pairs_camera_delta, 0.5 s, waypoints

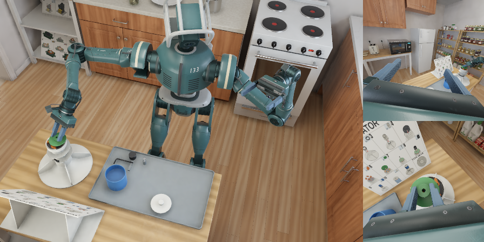R -572 71 1424, -42 88 24, -80 -48 36, 31. L 280 -80 1163, -76 52 -40, -64 -48 60, 110. Base. Camera 1394, 4 -65 -76

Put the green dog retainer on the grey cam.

R: position x=-16 y=+3 z=+6 rotation rx=+0.0 ry=-0.1 rz=+0.0 grip=-9 | L: position x=+0 y=+0 z=+0 | base forward=+0 left=+0 turn_left=+0.0
